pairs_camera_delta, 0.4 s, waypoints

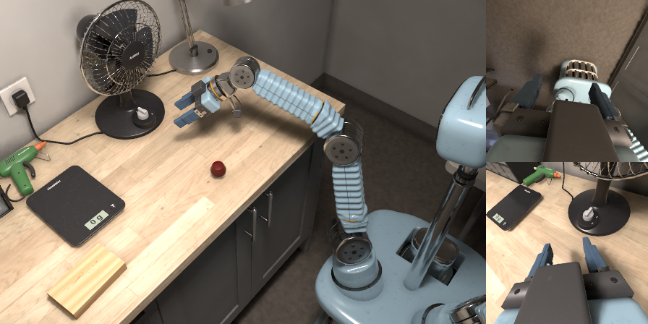R -173 -134 1422, -80 43 43, -6 -75 66, 60. L 393 474 1006, 1 65 76, -76 -48 42, 94. Camera 2006, -1 -65 -76

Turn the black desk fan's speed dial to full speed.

R: position x=-60 y=-46 z=+51 rotation rx=-0.4 ry=-11.0 rz=+8.0 | L: position x=+0 y=+0 z=+0
